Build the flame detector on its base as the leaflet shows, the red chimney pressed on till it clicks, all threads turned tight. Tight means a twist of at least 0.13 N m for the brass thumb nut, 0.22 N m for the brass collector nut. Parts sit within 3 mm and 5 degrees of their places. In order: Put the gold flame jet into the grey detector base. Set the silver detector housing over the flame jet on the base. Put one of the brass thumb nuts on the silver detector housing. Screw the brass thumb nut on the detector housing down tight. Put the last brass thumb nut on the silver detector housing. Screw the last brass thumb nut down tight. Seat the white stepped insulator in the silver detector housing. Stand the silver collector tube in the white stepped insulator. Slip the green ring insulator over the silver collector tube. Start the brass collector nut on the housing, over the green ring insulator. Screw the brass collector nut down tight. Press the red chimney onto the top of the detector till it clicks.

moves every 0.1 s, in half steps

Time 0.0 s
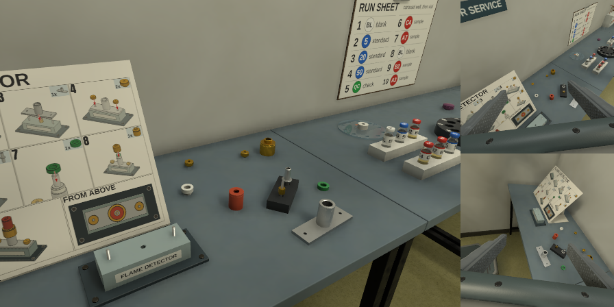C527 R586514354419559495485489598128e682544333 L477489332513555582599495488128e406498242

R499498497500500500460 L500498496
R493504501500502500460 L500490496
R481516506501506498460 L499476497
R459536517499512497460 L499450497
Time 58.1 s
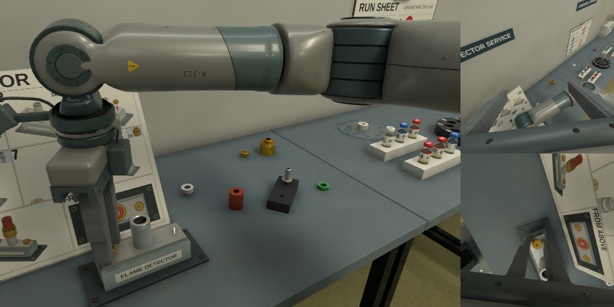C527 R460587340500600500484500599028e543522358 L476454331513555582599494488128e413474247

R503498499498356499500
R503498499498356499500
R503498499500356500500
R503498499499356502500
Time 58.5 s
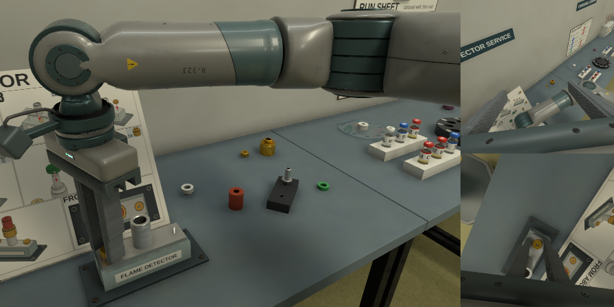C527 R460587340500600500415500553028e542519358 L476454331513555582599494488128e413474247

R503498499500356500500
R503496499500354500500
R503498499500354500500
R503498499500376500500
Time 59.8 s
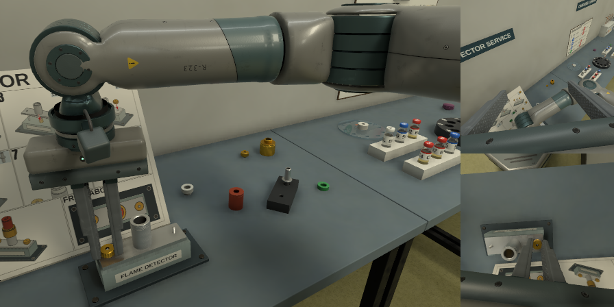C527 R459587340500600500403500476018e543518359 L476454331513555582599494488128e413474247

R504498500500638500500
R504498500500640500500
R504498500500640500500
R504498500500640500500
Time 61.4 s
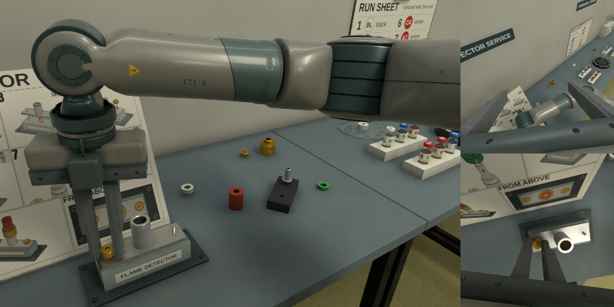C527 R459587340500600500599501510019e543527357 L476454331513555582599494488128e413474247

hold
R504498500501510498500
hold
hold
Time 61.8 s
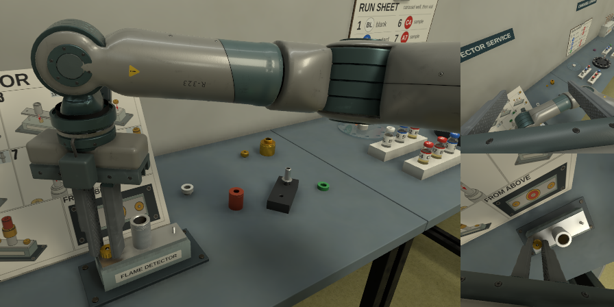C527 R459587340500600500600500495019e543528357 L476454331513555582599494488128e413474247

R504498500500500500512
hold
hold
hold
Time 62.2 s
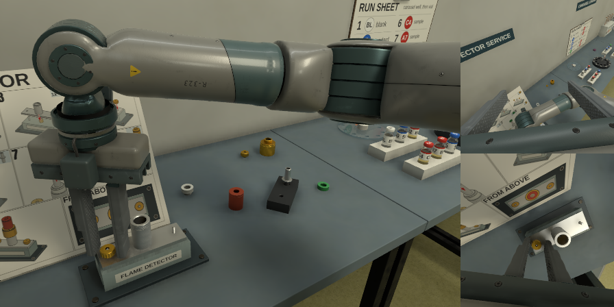C527 R460587341500600500600500494031e543528357 L476454332513555582599494488128e413474247

R501488498
R501468498
R504436500
R507400504502498501500e494436508
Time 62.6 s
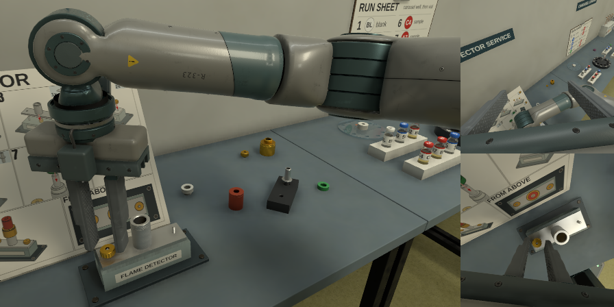C527 R459583340500600500600500495031e543526357 L476454332513555582599494488128e413474247

R513374514504496500500e502400514
R522360527509492500500e510368519 Le498502499
R539380554516488499500e532378526
R559428585525480500500e560422536
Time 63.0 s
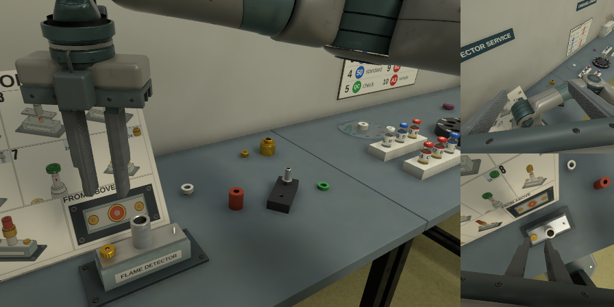C527 R462561345499600505600501499031e545506361 L476454331513555582599494488128e413474246

R578482611531474501513e582468545
R582528624533472501500e594508549
R582550629532472503500e599520547
R576560630529476504500e601532544
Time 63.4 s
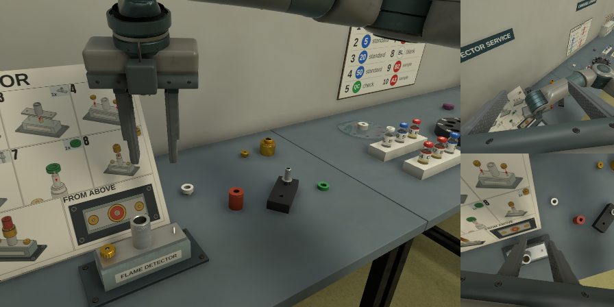C527 R475562365496597523599501514044e560504369 L476454332513555582599494488128e413473246

R573556633529478506500e604528539
R570550634527480505500e603530531 Le501502503
R569548635524480506500e602532526
R568544637522482505500e600530521
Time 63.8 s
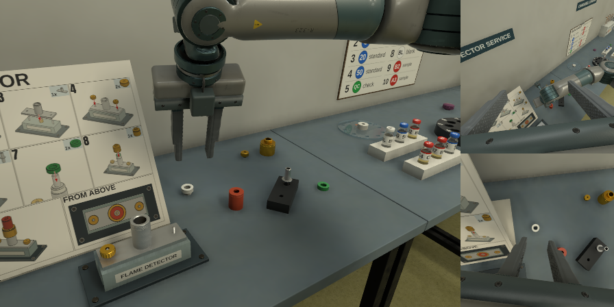C527 R487572388489592537596500527044e578508375 L476454332513555582599494488128e413473246

R567542639521482507500e600526516
R565540638520482506500
R565536640519484507500
R565536640519484507500
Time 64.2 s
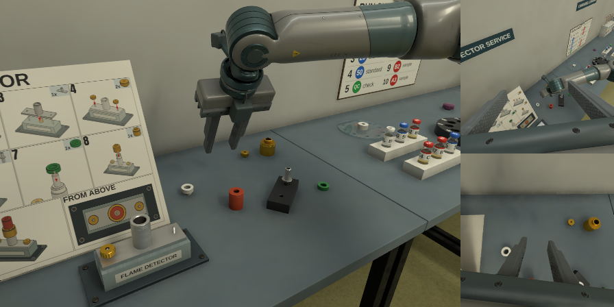C527 R498579412482587546593500537044e595513377 L476454332513555582599495488128e413474246

R563536639518484509500
R562536636518484509500
R554536616516486508500
R537540580512492506500e527526496
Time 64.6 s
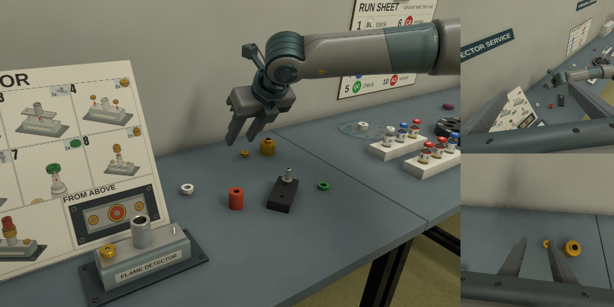C527 R509586436474581552589500545044e608518377 L476454332513555582599495488128e413473246

R519536541509496505500
R505522516
hold
hold
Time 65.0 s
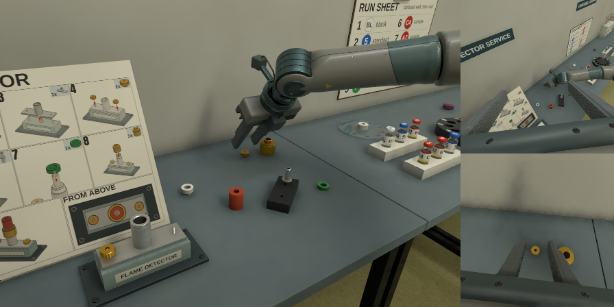C527 R511591442471579554588500547044e609521377 L476454332513555582599495488128e413473246

hold
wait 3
R498498495
hold
hold
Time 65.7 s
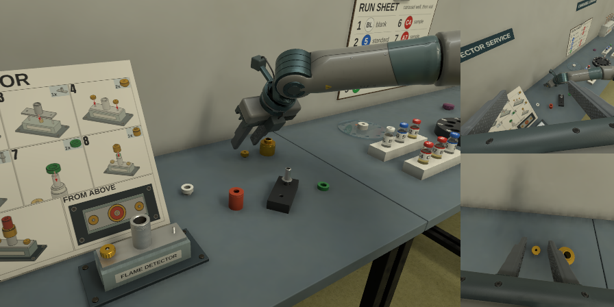C527 R511591441471579554588500547044e609521377 L476454332513555582599495488128e413473246

hold
R501510498
R501522498
R501530498
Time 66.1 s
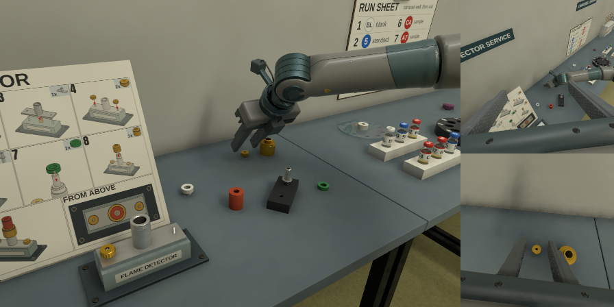C527 R511594441471579554588500547044e609522376 L476454332513555582599495488128e413473246

R501526498
R502518496
R502508496500500500460
R501500498500500500460
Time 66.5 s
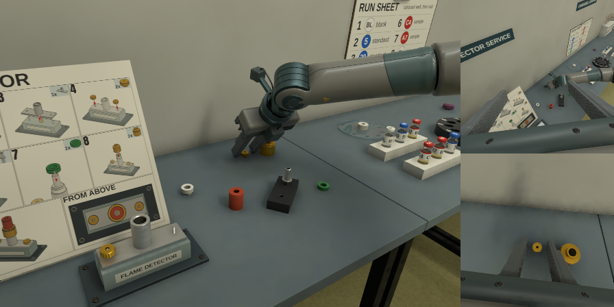C527 R511597441471579554588500547024e609524376 L476454332513555582599495488128e413473246

R501496498500500500461
hold
R501494498
R499478497
R497460489500498500500
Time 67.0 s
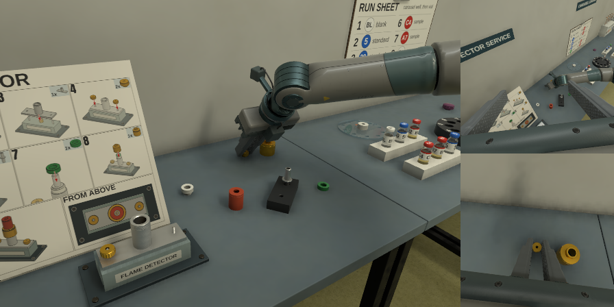C527 R511596441471579554588500547019e609524376 L476454332513555582599495488128e413473246

R485446456500496500500
R473444418500492500500e503474504
R457452383500490500500e494478503
R451464366500488500500e480486503
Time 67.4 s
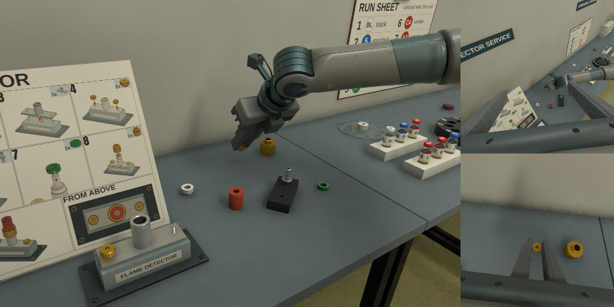C527 R507588430469579553587500550019e610519377 L477454332513555582599495488128e413474246

R447476355498486499500e474494502
R446480352498486499500e463502501
R448480353498486499500e454500501
R448480353500488500500e444502500
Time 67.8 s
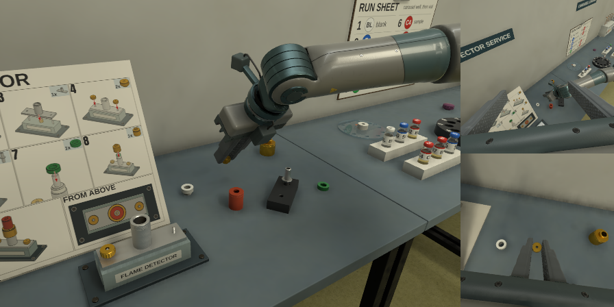C527 R498584406465579550582500557019e606519377 L476454332513555582599495488128e413474246

R448478353500486500500e437500499
R446480352500486500500e431502498
R448480353500486500500e420502494
R448480353500488500500e410500491
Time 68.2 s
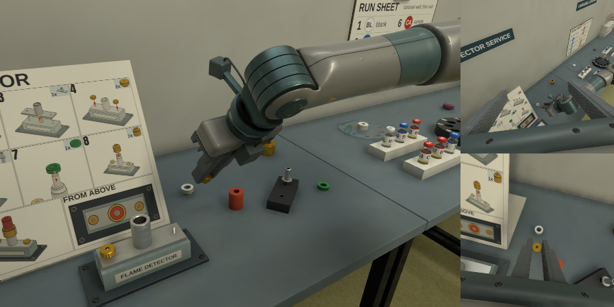C527 R489581381461579548578500563019e595518377 L476454332513555582599495488128e413474246

R449480356498488499500
R453484365498488499500
R465502398
R479520437500494500500
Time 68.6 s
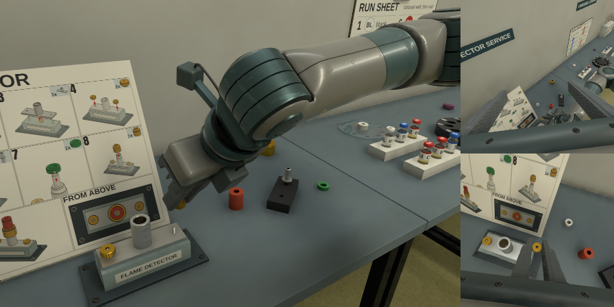C527 R480578358458579545573500568019e579519374 L476454332513555582599494488128e413474246

R492522471
hold
R502502496
hold
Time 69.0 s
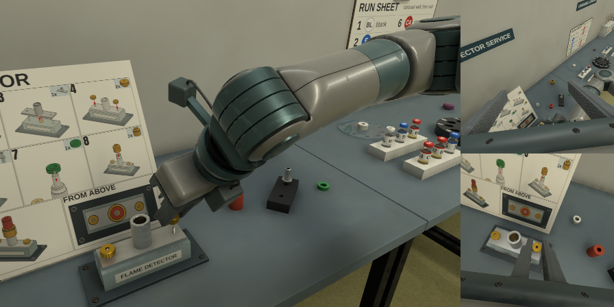C527 R479581355458579544572500569019e577522373 L476454332513555582599495488128e413474246

hold
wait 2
R502498501
R504498502
hold
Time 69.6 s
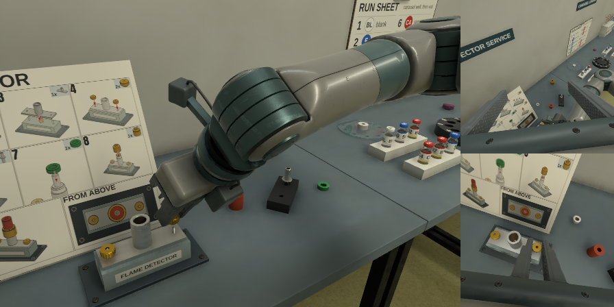C527 R479582355458579544572500569019e577522373 L476454332513555582599494488128e413474246

hold
hold
R502500496
R502502496
R502508496
